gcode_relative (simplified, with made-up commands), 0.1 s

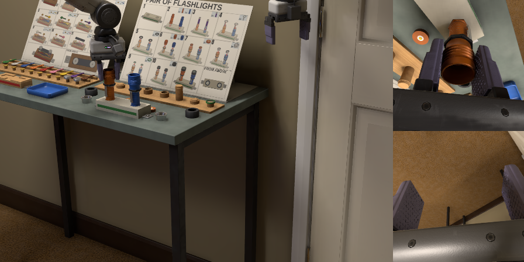R 103 -250 207, 0 -3 -100, 4 -100 3, 94. L 269 229 101, -1 1 -100, 8 100 1, 35. Base. Camera -1505 541 609, 89 -29 -36, -31 -95 -1

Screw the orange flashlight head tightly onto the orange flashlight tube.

T2 G91 G1 X0.0 Y0.0 Z0.0 A0.0 B0.0 C-1.7 S25.4
